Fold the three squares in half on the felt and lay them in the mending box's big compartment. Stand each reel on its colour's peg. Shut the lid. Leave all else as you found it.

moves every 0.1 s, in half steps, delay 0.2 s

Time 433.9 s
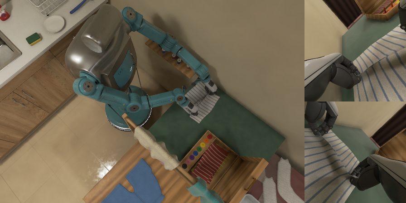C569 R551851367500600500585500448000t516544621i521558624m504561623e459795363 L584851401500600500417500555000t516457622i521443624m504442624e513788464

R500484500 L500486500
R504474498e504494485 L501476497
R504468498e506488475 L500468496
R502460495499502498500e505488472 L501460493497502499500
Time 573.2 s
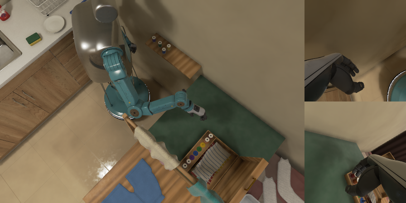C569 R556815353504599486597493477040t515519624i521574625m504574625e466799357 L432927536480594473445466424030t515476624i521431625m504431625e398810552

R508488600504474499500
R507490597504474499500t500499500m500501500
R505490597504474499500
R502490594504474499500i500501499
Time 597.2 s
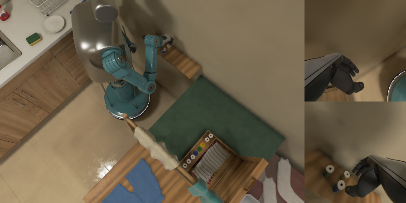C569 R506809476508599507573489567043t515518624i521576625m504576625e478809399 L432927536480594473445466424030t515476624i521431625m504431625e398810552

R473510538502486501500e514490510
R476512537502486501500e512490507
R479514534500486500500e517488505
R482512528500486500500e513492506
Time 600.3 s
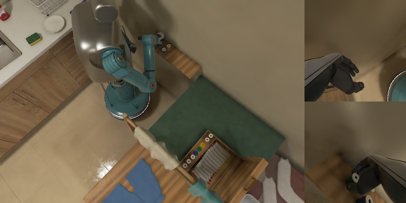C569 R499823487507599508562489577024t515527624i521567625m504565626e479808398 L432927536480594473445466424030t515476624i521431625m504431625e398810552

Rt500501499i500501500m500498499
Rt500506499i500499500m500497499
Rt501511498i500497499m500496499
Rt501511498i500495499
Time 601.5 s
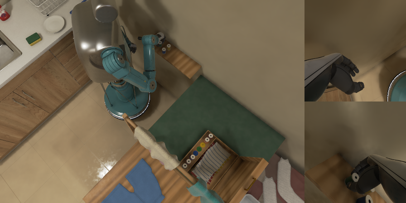C569 R499823487507599508562489577020t516529624i521564625m504563626e479808398 L432927536480594473445466424030t515476624i521431625m504431625e398810552

R498462499
R499464496
R503464488500502500500
R511464482500506500500
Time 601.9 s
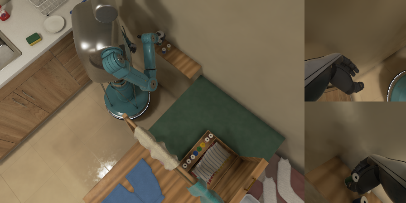C569 R499815487507599509562489577020t516529624i521565625m504563626e481807401 L432927536480594473445466424030t515476624i521431625m504431625e398810552

R518470472500510500500
R524478465499512502500
R530488458500516500500
R533496455498522499500
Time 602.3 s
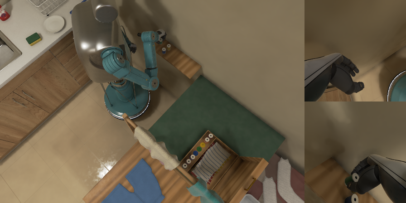C569 R502809481507599508567489573020t516529624i521565625m504563626e483805399 L432927536480594473445466424030t515476624i521431625m504431625e398810552

R538500450498526499500
R544502445500528500500
R550502439500526500500
R555500434500526500500e503490451
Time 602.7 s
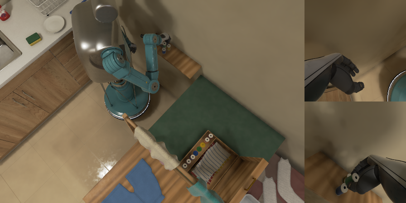C569 R510809470508599507579489560020t516529624i521565625m504563626e483805393 L432927536480594473445466424030t515476624i521431625m504431625e398810552

R560502431500526500500
R563502428500526500500
R564502424500528500500
R564502422498528499500t499508498i500496499m500495498
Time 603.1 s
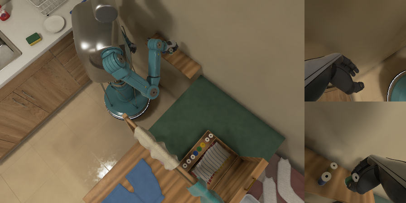C569 R521809457509599505588489546020t516529624i521565625m504563626e482803382 L432927536480594473445466424030t515476624i521431625m504431625e398810552

R564504422498526499500t499509498
R566504423500526500500t499510498i500495499
R565502420500526500500
R563502420501526498500
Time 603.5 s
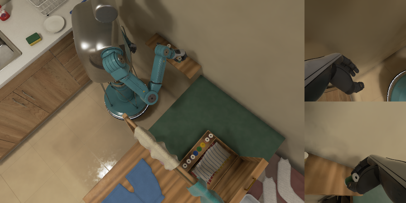C569 R537810438510599503596490525020t515529624i521564625m504563626e481800373 L432927536480594473445466424030t515476624i521431625m504431625e398810552

R561504421499528498500t500510497
R558504422498528499500
R553502425500526500500t501510497e502482476
R548502428500526500500
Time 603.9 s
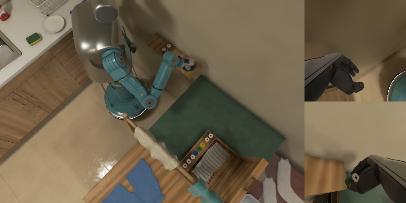C569 R550810421510599501599490505019t515529624i521564625m504563626e481797367 L432927536480594473445466424030t515476624i521431625m504431625e398810552

R541504426498524499500
R537504423498522499500
R532506420501520498500
R525506414501520498500
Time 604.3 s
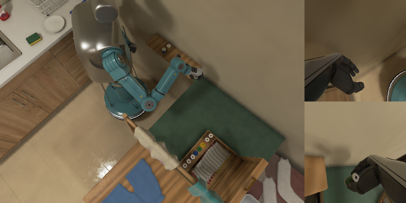C569 R558811407510600499599490490019t515529624i521564625m504563626e480794363 L432927536480594473445466424030t515476624i521431625m504431625e398810552

R521508406500520500500
R518510401500522500500
R514510400498522499500
R511510397498520499500
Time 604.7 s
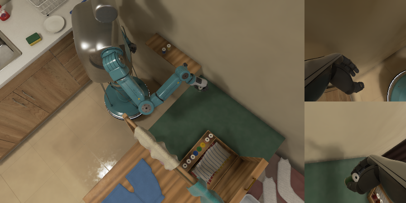C569 R564812388510599498596490475019t515529624i521564625m504563626e477791356 L432927536480594473445466424030t515476624i521431625m504431625e398810552

R507510396500520500500
R503510395500522500500e478480467
R501512397498522499500
R500512399498520499500
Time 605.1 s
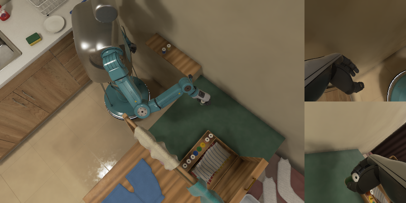C569 R565815362509600496590490458019t515529624i521564625m504563626e472788349 L432927536480594473445466424030t515476624i521431625m504431625e398810552

R497514402500520500500
R497514404500522500500
R495514410498522499500
R493514417498520499500
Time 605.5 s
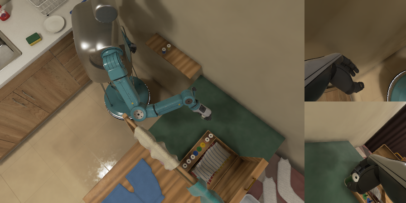C569 R565818341508600495583490444019t515529624i521564625m504563626e469785345 L432927536480594473445466424030t515476624i521431625m504431625e398810552

R494514424500520500500
R496514431500520500500
R496514439498514499500
R494516445498508499500
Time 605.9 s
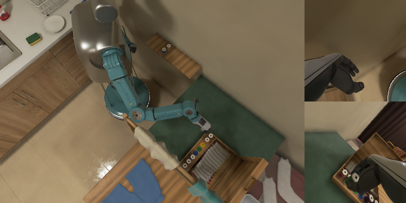C569 R564820326508600494574490434019t515529624i521564625m504563626e469784344 L432927536480594473445466424030t515476624i521431625m504431625e398810552

R494518447498506499500
R493520450500506500500m500494497
R494520455500506500500
R493520457500506500500
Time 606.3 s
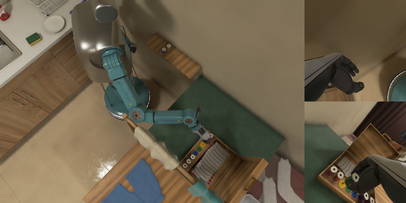C569 R562824314507599493570490429019t515529624i521564625m504563626e469783344 L432927536480594473445466424030t515476624i521431625m504431625e398810552

R492520461498506499500
R491520464498506499500
R493514480
hold
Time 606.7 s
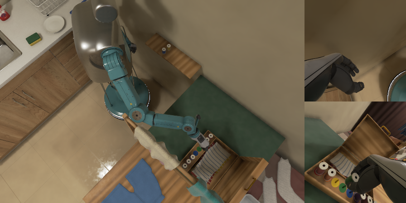C569 R560829304507599492566490426019t515529624i521564625m504562625e470783344 L432927536480594473445466424030t515476624i521431625m504431625e398810552

hold
hold
R500506500
R500512500
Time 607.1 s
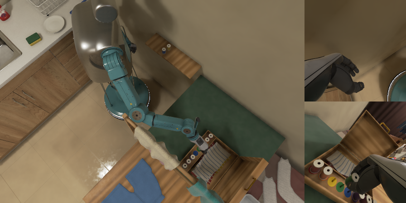C569 R560830303507599492566490426019t515529624i521564625m504562625e470783344 L432927536480594473445466424030t515476624i521431625m504431625e398810552

R500516500
R498516499
R498514499
R500514500
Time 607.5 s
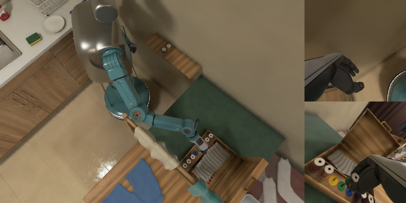C569 R560833303507599492566490426019t515529624i521564625m504562625e470784345 L432927536480594473445466424030t515476624i521431625m504431625e398810552

R500514500
R500514500
R500514500
R500512500
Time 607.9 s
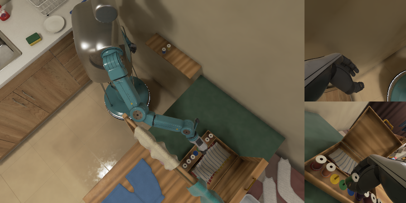C569 R560836303507599492566490426019t515529624i521564625m504562625e470785346 L432927536480594473445466424030t515476624i521431625m504431625e398810552

R500512500
R500512500
hold
R500502500
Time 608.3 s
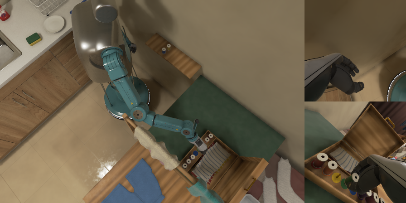C569 R560839303507599492566490426019t515529624i521564625m504562625e471785347 L432927536480594473445466424030t515476624i521431625m504431625e398810552

hold
hold
R500506500
R500512500
R500514500
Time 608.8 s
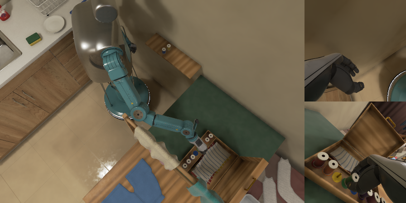C569 R560839303507599492566490426019t515529624i521564625m504562625e471786347 L432927536480594473445466424030t515476624i521431625m504431625e398810552

R500512500
R500508500
hold
hold
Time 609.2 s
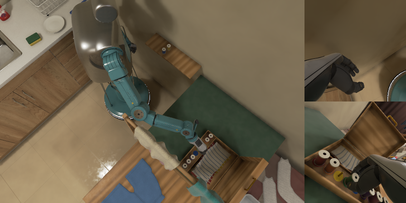C569 R560842303507599492566490426019t515529624i521564625m504562625e471786348 L432927536480594473445466424030t515476624i521431625m504431625e398810552

hold
Rt499505499i500498499m500498499
Rt500499500i500499500m500499500
Ri500501500m500501500
Rt500499500i500502500m500502500
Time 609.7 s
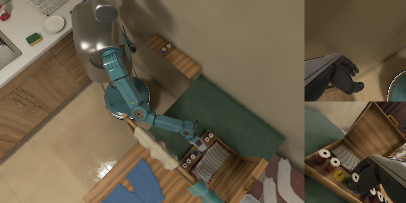C569 R560842303507599492566490426021t515528624i521565625m503563625e471786348 L432927536480594473445466424030t515476624i521431625m504431625e398810552

Rt500498500i500503500m500502500
Rt500497500i500503500m500503500
Rt500493500i500507500m500509500
Rt500495500i500505500
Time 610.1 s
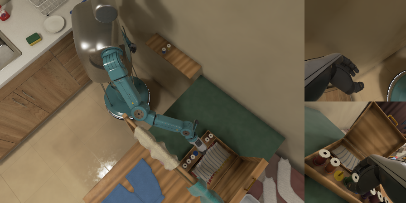C569 R560842303507599492566490426026t515526625i521568625m503565626e471786348 L432927536480594473445466424030t515476624i521431625m504431625e398810552

hold
hold
R500494500m501500500
R500482500
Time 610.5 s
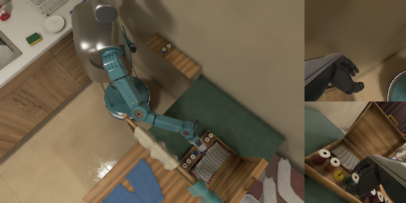C569 R560842303507599492566490426037t515521624i521572625m503573626e471786348 L432927536480594473445466424030t515476624i521431625m504431625e398810552

R500472500
R500468500
R501468498
R501468498
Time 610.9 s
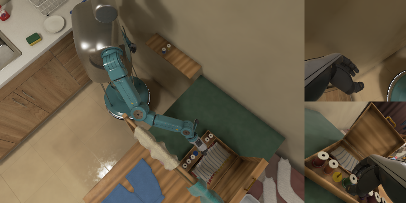C569 R560838303507599492566490426037t515521624i521572625m504573626e470785346 L432927536480594473445466424030t515476624i521431625m504431625e398810552

R500476500
R500488500e498490491
hold
hold
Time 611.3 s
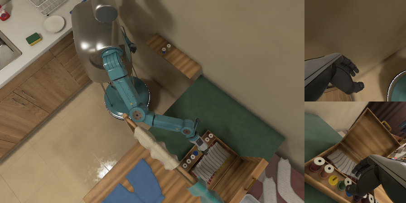C569 R560832303507599492566490426037t515521624i521572625m504573626e470783344 L432927536480594473445466424030t515476624i521431625m504431625e398810552

hold
R514486526
R528472551500496500500
R533466563
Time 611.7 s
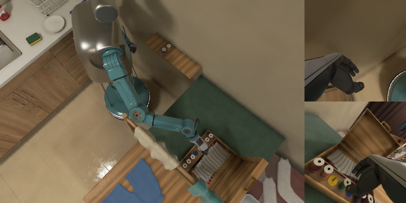C569 R560831303507599492566490426037t515521624i521572625m504573626e470783344 L432927536480594473445466424030t515476624i521431625m504431625e398810552

R530468564500496500500
R526472565500496500500
R522476566502492501500i500501500
R519480569502484501500
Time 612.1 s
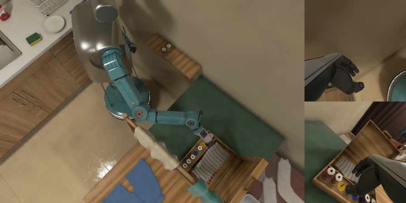C569 R567824318507599492568489428037t515521624i521572625m504573626e474784347 L432927536480594473445466424030t515476624i521431625m504431625e398810552

R516480571500474500500
R513482576500470500500
R511484582502468501500t500499500m500501500
R510484586501468502500
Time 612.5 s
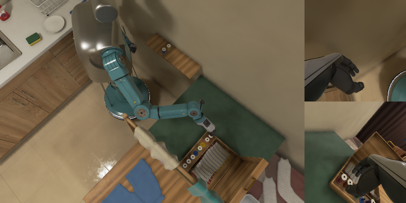C569 R571820331508599493578489438037t515521624i521573625m504573626e475785349 L432927536480594473445466424030t515476624i521431625m504431625e398810552

R507484589501470502500i500501500
R502484592502470501500
R500484593500468500500t500499500
R497486595500468500500
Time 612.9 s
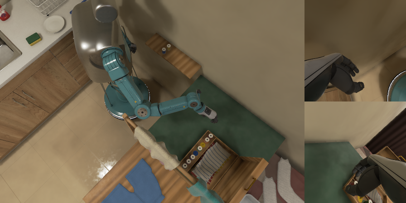C569 R573817350508600496590491457039t515520624i521574625m504574626e476786351 L432927536480594473445466424030t515476624i521431625m504431625e398810552

R497486596502470501500m500501500e512502509
R493486595501470502500
R487488594501468502500
R485490593502468501500
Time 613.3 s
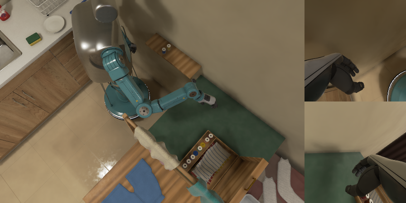C569 R572813374509600498598491482040t515519624i521574625m504575626e479787353 L432927536480594473445466424030t515476624i521431625m504431625e398810552

R481490592502470501500t500499500i500501500
R479490587501470502500
R475492584499468502500m500501500
R472492580500468500500
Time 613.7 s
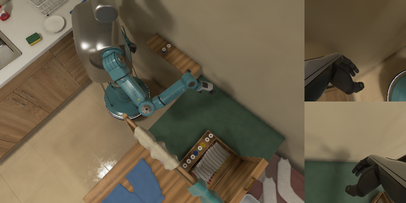C569 R569811391508600500600492502041t515519624i521575625m504575626e481789357 L432927536480594473445466424030t515476624i521431625m504431625e398810552

R470494575502470501500t500499500
R465496567501470502500
R463498562501468502500
R458498557500466500500
